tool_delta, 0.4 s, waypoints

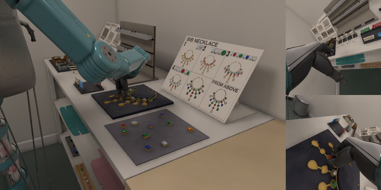R -91 391 920, 0 100 0, -61 0 79, 3, tips 15 34 124, 16 60 126, 7 44 66. L -602 179 1128, 0 100 0, -51 0 -86, 96, tips 15 12 123, 21 -106 124, 4 -106 125. Base. Camera 418, 0 39 92, 100 0 0

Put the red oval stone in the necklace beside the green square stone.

R500500501500500500503t500497500i500503500m500500501 L500500500
